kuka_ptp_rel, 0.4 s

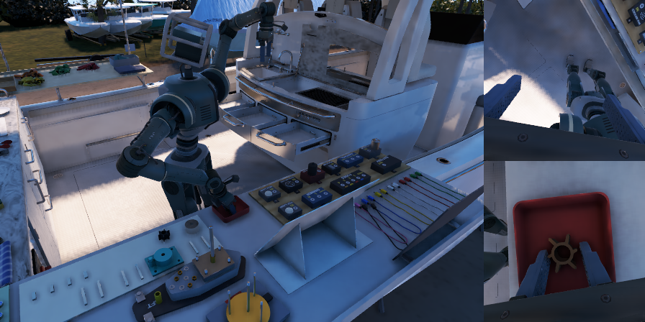R joints 38 86 -75 127 -108 40 -20, 314 -282 19, 20 36 -91, 88 -48 0, 41. L joints -1 141 37 93 -32 109 -148, 312 276 535, 0 0 -100, 0 -100 0, 110. Torso joints 507. Base. Camera 689 -1257 865, -27 82 -51, 95 31 0

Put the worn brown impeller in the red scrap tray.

R: PTP_REL {A1 0.33, A2 0.49, A3 0.35, A4 0.56, A5 0.56, A6 0.46, A7 -0.06}
R: GRIP(45.5)
L: PTP_REL {A1 0.05, A2 -0.05, A3 -0.02, A4 0.05, A5 -0.01, A6 0.00, A7 0.01}
